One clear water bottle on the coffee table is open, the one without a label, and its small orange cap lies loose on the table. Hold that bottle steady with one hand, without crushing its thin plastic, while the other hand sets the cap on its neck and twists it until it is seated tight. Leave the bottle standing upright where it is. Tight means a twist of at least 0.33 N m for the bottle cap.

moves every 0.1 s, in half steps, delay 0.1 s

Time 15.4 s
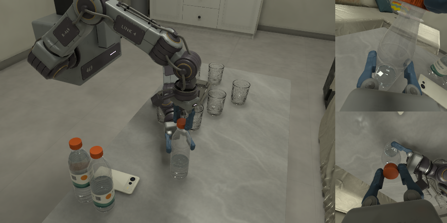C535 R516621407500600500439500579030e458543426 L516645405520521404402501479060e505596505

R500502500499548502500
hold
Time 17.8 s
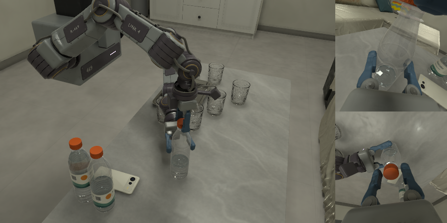C535 R516622407500600500539500408042e466550436 L517645405520521404402500479060e506596505

R500500500500374500500
R500500500500376500500e507510500
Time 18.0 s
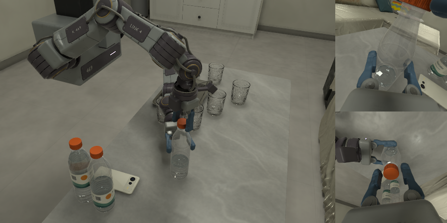C535 R516622407500600500570500429042e467552437 L517645405520521404402500479060e506596505

R500500500500396500500
R500500500500420500500e498498499
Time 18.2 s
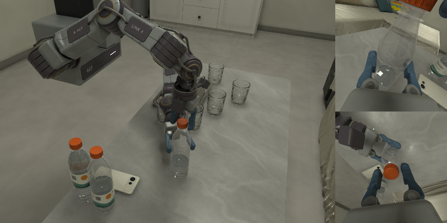C535 R516622407500600500591500459042e468554437 L517645405520521404402500479060e506596506

R500500500500454500500
R500500500500478500500
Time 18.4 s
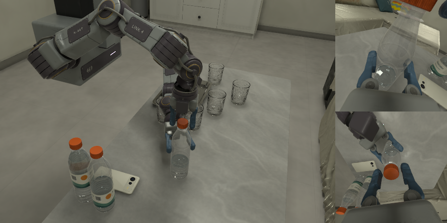C535 R516622407500600500599500485042e468554437 L517645405520521404402500479060e506596506

R500500500
R500500500500500500460
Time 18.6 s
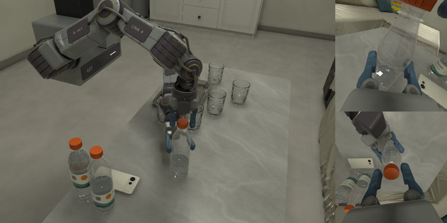C535 R516622407500600500600500494042e468553437 L517645405520521404402500479060e506596506

R500500500500500500460
R500500500500500500460
